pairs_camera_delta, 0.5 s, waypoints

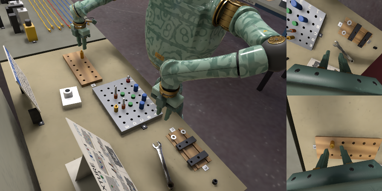R -357 -290 1275, -10 72 69, 74 52 -43, 36. L 77 73 848, -9 71 70, 74 52 -43, 28. Base. Camera 1681, 10 -71 -69

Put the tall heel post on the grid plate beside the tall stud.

R: position x=-5 y=+3 z=+12 rotation rx=+0.4 ry=-0.1 rz=+0.2 | L: position x=+0 y=+1 z=+0 | base forward=+0 left=+0 turn_left=+0.0
